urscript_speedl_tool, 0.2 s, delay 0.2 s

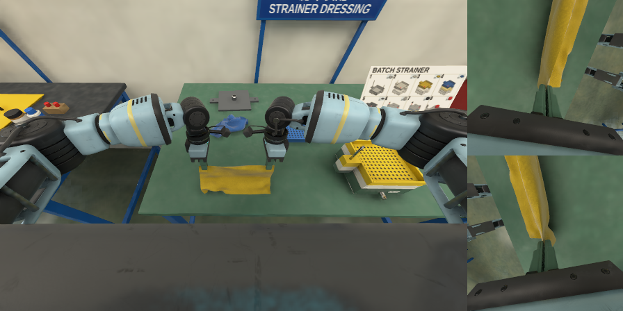R 127 480 298, 0 98 -20, 0 20 98, 2. L -106 481 298, 1 98 -20, 1 -20 -98, 2. Base. Head 0 54. Camera 572, 0 81 58, 100 0 0

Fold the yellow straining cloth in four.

speedl(in_tool([0.001, 0.073, 0.034, 0.17, 0.00, 0.00]), a=5) # right
rq_move(248) # right
speedl(in_tool([0.001, -0.073, 0.032, -0.16, 0.00, 0.00]), a=5) # left
rq_move(248) # left
set_base([0.000, 0.000, 0.00])
set_head([0.00, 0.00])
